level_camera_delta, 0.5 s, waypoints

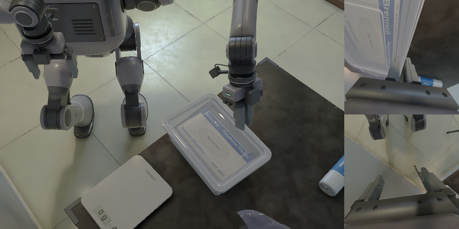R -313 665 588, 0 100 0, 100 0 4, 94. L 200 729 468, 15 90 -40, 83 11 55, 15. Camera 829, 1 83 56, 100 -1 0

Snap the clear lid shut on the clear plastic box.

R500500500 L482503493501528500485
